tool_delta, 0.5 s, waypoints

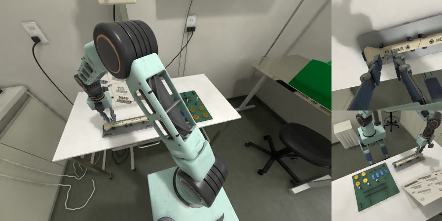R -336 550 396, -3 100 -1, 97 3 25, 26. Base. Camera 1421, 0 76 64, 100 0 0

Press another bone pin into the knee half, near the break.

R509558428500500500504
